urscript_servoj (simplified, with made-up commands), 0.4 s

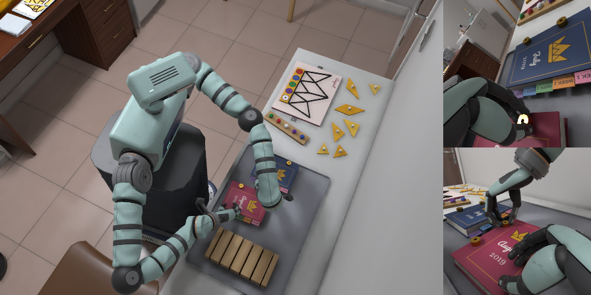R joints 40 80 -62 136 30 -23 104, 373 -126 48, -15 69 -71, 97 22 1, 22, tips 13 22 104, 20 57 105, 5 57 105. L joints 98 2 -86 46 159 -148 -110, 470 -36 46, 0 -1 -100, 59 -81 1, 9, tips 12 -28 104, 20 -48 105, 4 -50 105. Torso joints 189. Base. Camera 547 -639 1438, -18 46 -87, 94 33 -2
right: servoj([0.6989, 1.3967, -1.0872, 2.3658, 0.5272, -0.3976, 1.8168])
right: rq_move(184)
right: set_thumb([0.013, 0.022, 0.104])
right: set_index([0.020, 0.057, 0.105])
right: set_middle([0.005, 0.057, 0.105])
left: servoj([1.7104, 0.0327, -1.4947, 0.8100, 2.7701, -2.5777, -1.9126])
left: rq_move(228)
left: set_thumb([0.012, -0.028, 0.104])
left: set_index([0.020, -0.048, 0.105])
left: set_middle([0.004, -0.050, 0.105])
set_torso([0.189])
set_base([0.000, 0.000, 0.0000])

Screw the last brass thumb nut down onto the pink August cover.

right: servoj([0.7021, 1.3859, -1.0976, 2.3559, 0.5318, -0.4038, 1.8138])
right: rq_move(176)
right: set_index([0.019, 0.056, 0.105])
right: set_middle([0.005, 0.062, 0.107])
left: servoj([1.6998, 0.1267, -1.5115, 1.2337, 2.3408, -2.5212, -2.4542])
left: rq_move(255)
left: set_thumb([0.013, -0.045, 0.098])
left: set_index([0.018, -0.041, 0.102])
left: set_middle([0.005, -0.044, 0.102])
